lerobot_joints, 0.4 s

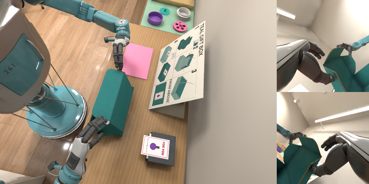R joints 35 39 -14 93 -42 56 90, 545 -170 203, 39 83 -40, -1 44 90, 66, tips 15 6 124, 21 87 125, 4 87 125. L joints 44 40 -31 97 139 -46 -86, 536 90 202, 29 -84 -45, -3 46 -89, 65, tips 15 -6 124, 21 -87 125, 4 -87 125. Torso joints 222. Base. Camera 631 -239 691, 1 43 -90, 97 21 12
{"right_j1.pos": 35.0, "right_j2.pos": 39.1, "right_j3.pos": -14.0, "right_j4.pos": 93.0, "right_j5.pos": -42.1, "right_j6.pos": 56.4, "right_j7.pos": 90.4, "right_grip.pos": 69, "right_thumb_x.pos": 14.8, "right_thumb_y.pos": 6.2, "right_thumb_z.pos": 124.1, "right_index_x.pos": 21.1, "right_index_y.pos": 87.2, "right_index_z.pos": 125.4, "right_middle_x.pos": 4.2, "right_middle_y.pos": 87.5, "right_middle_z.pos": 125.1, "left_j1.pos": 43.7, "left_j2.pos": 39.6, "left_j3.pos": -31.0, "left_j4.pos": 96.9, "left_j5.pos": 139.1, "left_j6.pos": -45.6, "left_j7.pos": -85.6, "left_grip.pos": 68, "left_thumb_x.pos": 15.3, "left_thumb_y.pos": -6.5, "left_thumb_z.pos": 124.2, "left_index_x.pos": 21.2, "left_index_y.pos": -86.9, "left_index_z.pos": 125.1, "left_middle_x.pos": 4.1, "left_middle_y.pos": -87.0, "left_middle_z.pos": 125.0, "t1.pos": 222.2, "forward.pos": 0.0, "left.pos": 0.0, "turn_left.pos": 0.0}

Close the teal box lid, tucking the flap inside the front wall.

{"right_j1.pos": 35.3, "right_j2.pos": 38.3, "right_j3.pos": -15.1, "right_j4.pos": 93.6, "right_j5.pos": -43.0, "right_j6.pos": 55.5, "right_j7.pos": 90.0, "right_grip.pos": 69, "right_thumb_x.pos": 14.8, "right_thumb_y.pos": 6.7, "right_thumb_z.pos": 124.7, "right_index_x.pos": 21.0, "right_index_y.pos": 87.3, "right_index_z.pos": 125.3, "right_middle_x.pos": 3.7, "right_middle_y.pos": 87.6, "right_middle_z.pos": 125.6, "left_j1.pos": 43.3, "left_j2.pos": 37.9, "left_j3.pos": -31.2, "left_j4.pos": 96.6, "left_j5.pos": 138.5, "left_j6.pos": -45.2, "left_j7.pos": -86.7, "left_grip.pos": 69, "left_thumb_x.pos": 15.4, "left_thumb_y.pos": -6.7, "left_thumb_z.pos": 124.4, "left_index_x.pos": 20.9, "left_index_y.pos": -87.4, "left_index_z.pos": 125.9, "left_middle_x.pos": 3.8, "left_middle_y.pos": -87.8, "left_middle_z.pos": 124.6, "t1.pos": 222.2, "forward.pos": 0.1, "left.pos": 0.0, "turn_left.pos": 0.0}
